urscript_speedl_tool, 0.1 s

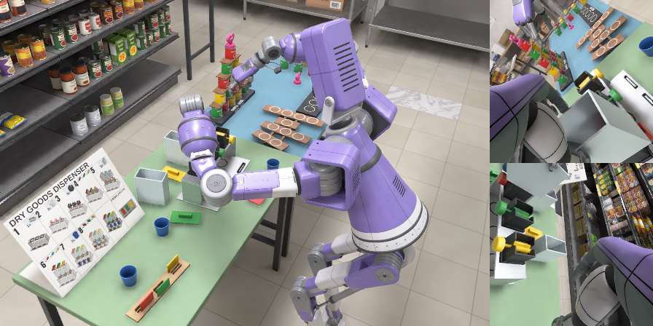R -1 938 1628, -18 92 34, -89 0 -46, 38, tips 15 10 125, 15 83 126, 6 44 74, -10 40 66. L -146 959 1337, -25 96 10, -35 1 -94, 35, tips 16 -12 124, 16 -79 125, 7 -45 63, -10 -43 56. Base. Camera 1248, 2 63 78, 100 -3 0

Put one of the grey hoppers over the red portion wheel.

speedl(in_tool([0.000, 0.000, 0.000, 0.00, 0.00, 0.00]), a=5) # right
rq_move(153) # right
set_thumb([0.000, 0.000, 0.000]) # right
set_index([0.000, 0.000, 0.000]) # right
set_middle([0.000, 0.000, 0.000]) # right
set_ring([0.000, 0.000, 0.000]) # right
speedl(in_tool([0.002, 0.002, 0.006, 0.00, 0.00, 0.00]), a=5) # left
rq_move(201) # left
set_thumb([0.001, 0.051, 0.004]) # left
set_index([-0.008, -0.049, 0.011]) # left
set_middle([0.000, 0.000, 0.000]) # left
set_ring([0.000, 0.000, 0.000]) # left
set_base([0.000, 0.000, 0.00])
